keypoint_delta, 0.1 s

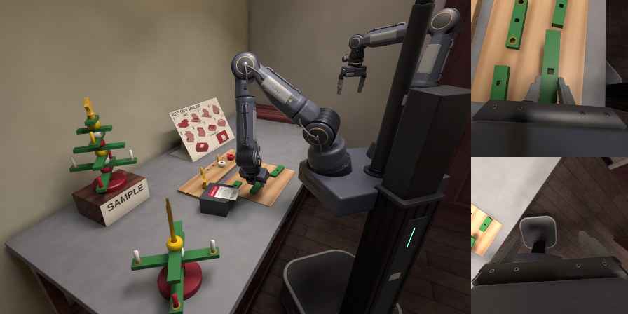R 571 280 1268, 0 100 0, 96 0 28, 110. L 93 595 917, 26 82 51, 89 0 -45, 29. Base. Camera 656, -1 45 89, 100 1 0

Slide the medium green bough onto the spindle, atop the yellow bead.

R500500500500500499500500499 L495471472457499524507499493 B500500500
